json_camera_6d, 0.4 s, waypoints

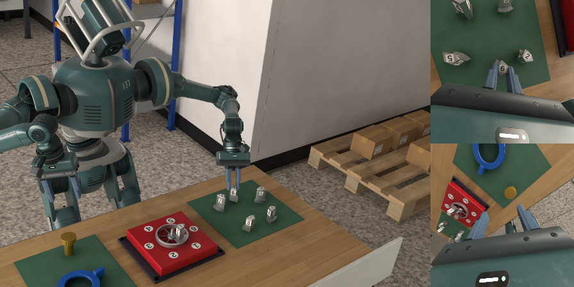R -408 140 1445, 12 85 51, -99 12 3, 62. L 62 149 1840, 0 100 1, -98 0 -22, 19. Base. Camera 1071, 10 -87 -48
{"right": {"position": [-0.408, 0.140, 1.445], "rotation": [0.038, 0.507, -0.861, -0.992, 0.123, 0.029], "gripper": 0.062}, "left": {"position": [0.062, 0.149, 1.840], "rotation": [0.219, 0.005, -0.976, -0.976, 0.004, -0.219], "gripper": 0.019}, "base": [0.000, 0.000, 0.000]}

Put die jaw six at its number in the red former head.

{"right": {"position": [-0.408, 0.140, 1.445], "rotation": [0.038, 0.507, -0.861, -0.992, 0.123, 0.029], "gripper": 0.062}, "left": {"position": [0.046, 0.097, 1.775], "rotation": [0.294, 0.012, -0.956, -0.955, 0.047, -0.293], "gripper": 0.000}, "base": [0.000, 0.000, 0.000]}
